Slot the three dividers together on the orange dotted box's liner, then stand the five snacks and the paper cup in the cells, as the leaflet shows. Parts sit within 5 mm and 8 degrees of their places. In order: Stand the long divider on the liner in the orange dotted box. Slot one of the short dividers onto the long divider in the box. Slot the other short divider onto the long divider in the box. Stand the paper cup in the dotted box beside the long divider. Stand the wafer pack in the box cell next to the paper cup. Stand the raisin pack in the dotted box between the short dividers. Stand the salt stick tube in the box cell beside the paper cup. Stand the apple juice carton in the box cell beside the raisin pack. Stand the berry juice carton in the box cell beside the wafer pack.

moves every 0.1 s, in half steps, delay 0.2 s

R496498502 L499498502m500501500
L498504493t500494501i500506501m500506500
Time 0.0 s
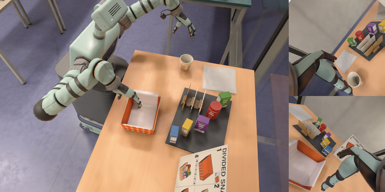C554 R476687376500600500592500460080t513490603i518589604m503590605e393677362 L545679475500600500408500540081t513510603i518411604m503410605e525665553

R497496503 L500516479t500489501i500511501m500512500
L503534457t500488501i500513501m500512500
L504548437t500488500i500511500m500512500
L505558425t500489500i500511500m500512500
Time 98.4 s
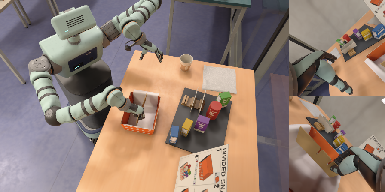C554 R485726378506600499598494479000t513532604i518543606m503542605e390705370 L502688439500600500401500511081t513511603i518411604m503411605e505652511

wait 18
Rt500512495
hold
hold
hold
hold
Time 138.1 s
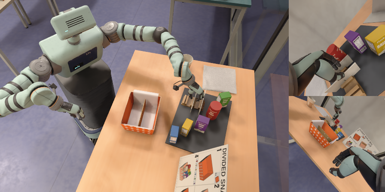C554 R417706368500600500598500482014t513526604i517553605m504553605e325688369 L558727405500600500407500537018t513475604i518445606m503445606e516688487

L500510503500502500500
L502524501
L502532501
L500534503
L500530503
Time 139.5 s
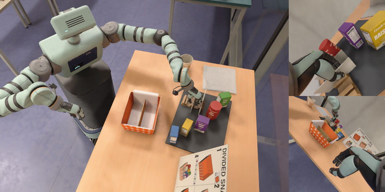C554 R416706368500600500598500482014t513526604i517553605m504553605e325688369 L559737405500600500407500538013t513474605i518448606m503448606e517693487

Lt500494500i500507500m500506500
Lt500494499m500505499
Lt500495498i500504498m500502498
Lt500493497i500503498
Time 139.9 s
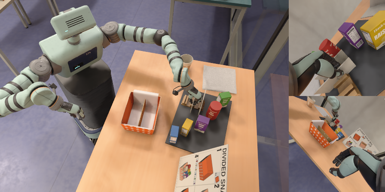C554 R417706368500600500598500482014t513526604i517553605m504553605e325688369 L559737405500600500407500538001t513468605i518455606m503455606e517693487

Li500502498
Li500501499
L497494503
L497476503
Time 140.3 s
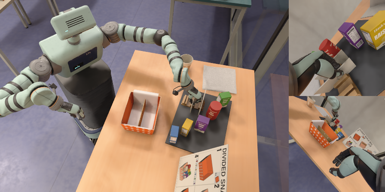C554 R417706368500600500598500482014t513526604i517553605m504553605e325688369 L559737405500600500407500538000t513469605i518457606m503456605e517693487

L497456503500502500500
L486434504500508500500
L471424506500514500500
L450440509500524500500
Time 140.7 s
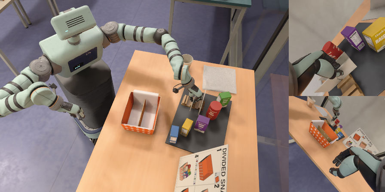C554 R417706368500600500598500482014t513526604i517553605m504553605e325688369 L558731405500600500408500539000t513469605i518458606m503455605e517691487

L434460512500532500500
L429472512500536500500
L427474513500538500500
L426474512502538501500
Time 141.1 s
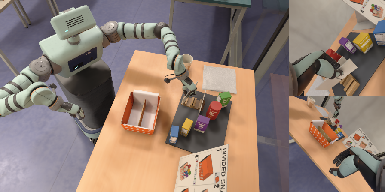C554 R416706368500600500598500482014t513526604i517553605m504553605e325688369 L547720407501600500417501556000t512469605i518458606m503455605e518686493

L426474512500538503500e501490520
Re507508495 L426474512500538503500e500486518
L426474512500536503500
L426476512502536501500t502493498
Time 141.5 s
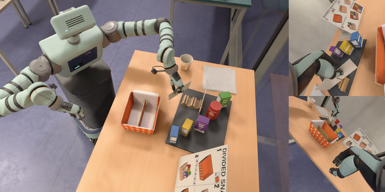C554 R417705368500600500598500482014t513526604i517553605m504553605e325688370 L531715409501600500437501577000t512469605i518458606m503455605e519683501

L427474511502538501500
L426478509500538503500
L425482504500538503500
L428492498502538501500
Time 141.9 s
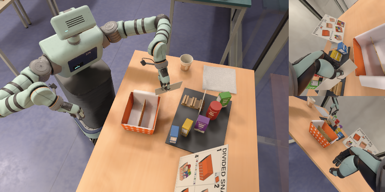C554 R417706368500600500598500482014t513526604i517553605m504553605e325689369 L515710411501600500460501592000t513469605i518458606m503455605e519681504

L430502489502538501500
L431512479499538502500
L431522469499536502500
L434534461502536501500
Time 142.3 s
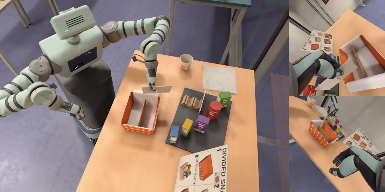C554 R416706368500600500598500482014t513526604i517553605m504553605e325689369 L499709409501600500488500599000t513469605i518458605m503455605e519681502

L439542455500534503500
L453542456499528502500
L465536464497520500500
L476524476497514500500
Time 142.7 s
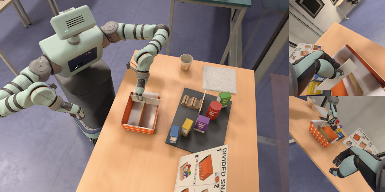C554 R416706368500600500598500482014t513526604i517553605m504553605e325689369 L486718400500600501514500599000t513469605i518458606m503455605e518687491

L488514487500508500500
L494504495
L497500500i499501499m501501500
hold
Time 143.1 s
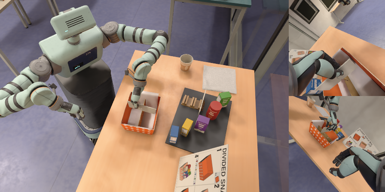C554 R416705368500600500598500482014t513526604i517553605m504553605e325689369 L482723394500600500523500597000t513469605i518457606m503455605e516692484

hold
hold
hold
hold
L503496503
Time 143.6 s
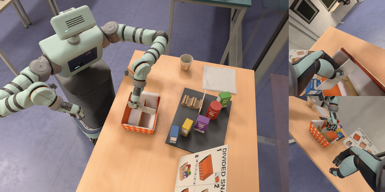C554 R416706368500600500598500482014t513526604i517553605m504553605e325689369 L481723394500600500523500597000t513469605i517458605m504455606e516692483

hold
L500498503
hold
hold
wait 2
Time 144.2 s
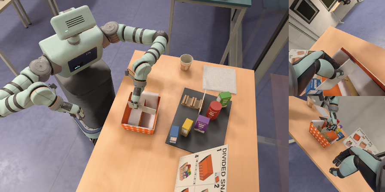C554 R416706368500600500598500482014t513526604i517553605m504553605e325689369 L482724394500600500523500597000t513469605i517458605m504455606e516692484

hold
L499498502498496499500
L497500503495492496500
L497500503495490496500
L497500503497490497500
L499504504497490497500
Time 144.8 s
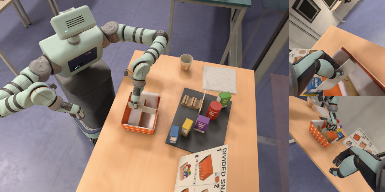C554 R416706368500600500598500482014t513526604i517553605m504553605e325689369 L482724394502600498519501598000t513469605i517458605m504455606e516692484

L499508504497490497500
L499516502497494497500
L499522502
L500532503
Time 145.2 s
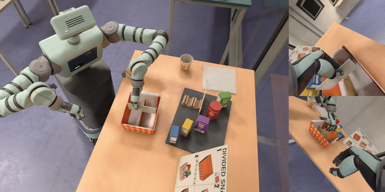C554 R416706368500600500598500482014t513526604i517553605m504553605e325689369 L481726394504600496512503599000t513469605i517458605m504455606e516692484

L500538503
L500542503
L499542502
L499532504
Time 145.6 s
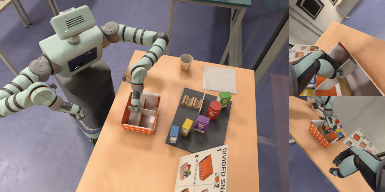C554 R416706368500600500598500482014t513526604i517553605m504553605e325689369 L482734394504600496512503599000t513469605i517458605m504455606e517696485

L499516504t502494498i500500499
L500506503t501498500m500501500
Lt500501500i500499500m500499500
L499496502t500501500i500498501m500498500
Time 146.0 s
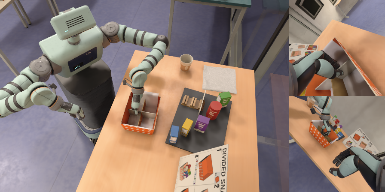C554 R416706368500600500598500482014t513526604i517553605m504553605e325689369 L481740394504600496512503599000t513469605i517457606m504455606e517700485

Lt500501500i500497501m500497500
Lt500502500i500495501m500497500
hold
Lt500501499i500495500
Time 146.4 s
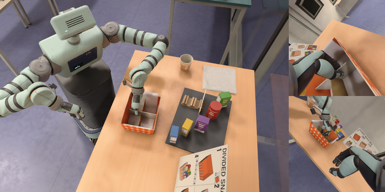C554 R416706368500600500598500482014t513526604i517553605m504553605e325689369 L481741394504600496512503599004t512471605i517456606m504453606e517701485

Lt500498499i500494500
Li501494500
Lt500499500i501493500m500499500
Lt500503500i501492500m500496500
Li500492499
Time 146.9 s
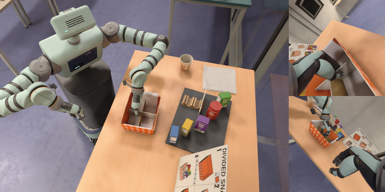C554 R416706368500600500598500482014t513526604i517553605m504553605e325689369 L481741394504600496512503599005t512471604i517455606m504451606e517700485

Li500497499
hold
hold
hold
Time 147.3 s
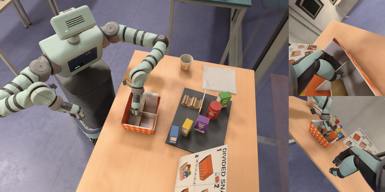C554 R416706368500600500598500482014t513526604i517553605m504553605e325689369 L481740394504600496512503599014t512473604i518447606m504448606e517700485

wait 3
L500478503
L503458503500498500500
L516440506500494500500
L533432511502488501500t500502500i500498500m500498500
L556448515502476501500
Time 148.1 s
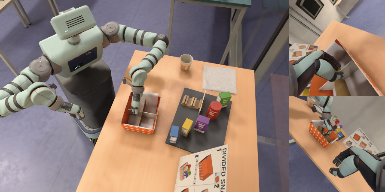C554 R416706368500600500598500482014t513526604i517553605m504553605e325689369 L482736394504600496512503599014t512474604i518447605m504447606e517698485

L576468519500468500500
L585478521500466500500
L588482521500464503500
L588484521502464501500
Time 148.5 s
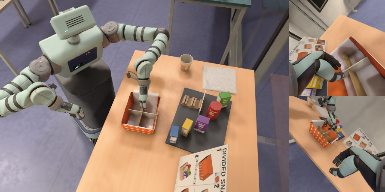C554 R416706368500600500598500482014t513526604i517553605m504553605e325689369 L494726397504600497495503600017t512475604i518446605m504446606e518691490

L588484521500466500500
L588486521500466500500
L585490521500464500500
L585492521500464500500
